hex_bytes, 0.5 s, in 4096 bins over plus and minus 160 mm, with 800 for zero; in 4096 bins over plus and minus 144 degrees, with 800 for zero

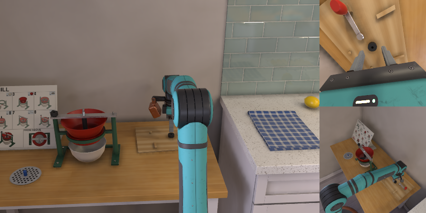R 55 833 1484, 0 100 0, -8 0 -100, 50. Camera 902, 0 44 90, 100 0 0

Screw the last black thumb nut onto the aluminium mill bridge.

7FD7FB8B38008008008BF
